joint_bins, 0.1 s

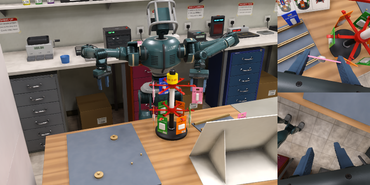R joints 142 79 -128 106 -77 100 161, 379 -422 248, -1 1 -100, 70 -72 -1, 46. L joints 122 43 -116 112 -94 57 -131, 517 138 244, 49 -18 -85, -37 -93 -2, 62. Torso joints 489. Base. Camera 1918 -321 907, -90 7 -42, 9 100 -3

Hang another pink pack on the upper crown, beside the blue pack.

128 128 128 128 128 128 128 107 134 127 131 132 139 128 117 138 128 128 128 128
